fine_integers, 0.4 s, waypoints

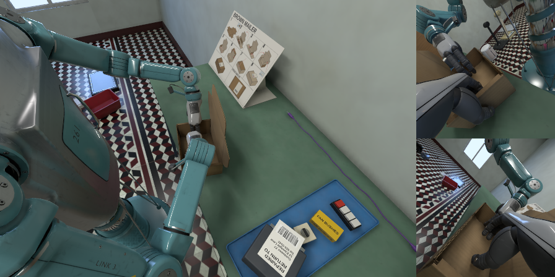R 410 -32 854, 11 11 -99, 26 96 13, 47, tips 15 15 124, 21 77 125, 4 77 125. L 455 92 823, 1 6 -100, 26 96 6, 14, tips 16 -36 123, 21 -64 124, 4 -65 123. Base. Camera 279 -422 1467, 26 55 -79, 89 -45 -2
40952,-3205,85425,4116,30136,1874,4686,1531,1526,12444,2107,7714,12524,410,7710,12544,45500,9186,82263,4186,31050,904,1374,1577,-3597,12267,2136,-6428,12379,444,-6513,12303,0,0,0

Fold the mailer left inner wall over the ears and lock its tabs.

40203,842,88730,4407,29255,6506,2435,1535,2758,12443,2106,6644,12522,411,6620,12547,45420,9105,82039,4209,31053,959,57,1781,-5875,11271,2037,-5028,11979,445,-6012,12202,5,14,0
